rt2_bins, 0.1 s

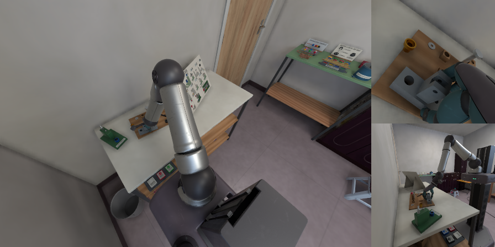R 578 -47 28, 0 0 -100, 99 -16 0, 31, tips 17 24 124, 20 70 125, 4 69 125, -13 68 122, -28 67 109. Base. Camera 0 105 804, 46 -39 -80, -65 -76 0

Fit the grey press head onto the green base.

0 128 128 133 128 128 128 212 128 128 128 128 128 128 128 128 128 128 128 128 128 128 128 128 128 128
